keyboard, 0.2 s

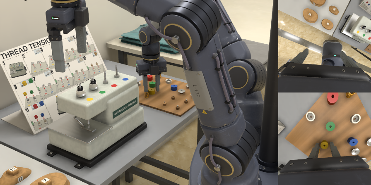R 24 779 1649, 0 100 0, 96 0 27, 37. L -166 378 983, 0 100 0, 28 0 96, 110. Base. Camera 808, -1 43 90, 100 3 0

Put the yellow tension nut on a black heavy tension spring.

R> a1 f3
